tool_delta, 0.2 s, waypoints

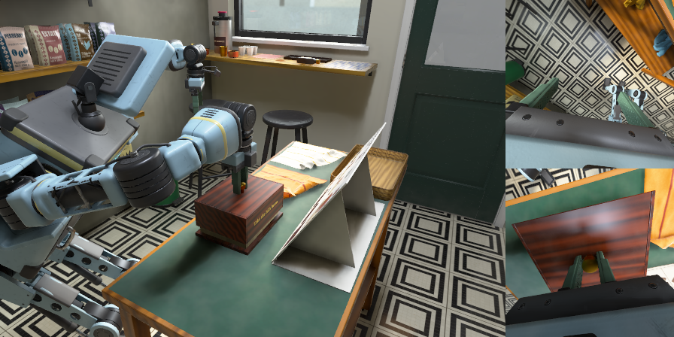R -32 474 851, 1 100 0, 49 -1 87, 26. L -221 392 1377, 0 100 0, 0 0 -100, 110. Base. Camera 606, 0 44 90, 100 -1 0

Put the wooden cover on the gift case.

R501499502500500499490 L500500500 B500500500
